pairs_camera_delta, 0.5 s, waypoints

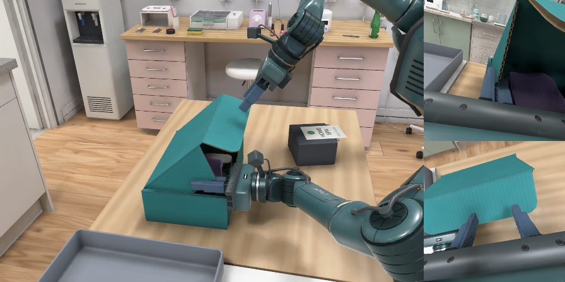R 84 -97 905, -54 66 52, 22 -48 85, 59. L -31 93 833, -97 -3 23, 21 -48 85, 2. Base. Camera 1411, -3 -87 -50

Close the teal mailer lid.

R: position x=-28 y=-26 z=-6 rotation rx=-2.8 ry=+6.7 rz=-11.6 grip=+9 | L: position x=+1 y=+0 z=+0 rotation rx=+0.3 ry=+0.3 rz=+0.2 grip=-2 | base forward=+0 left=+0 turn_left=+0.0
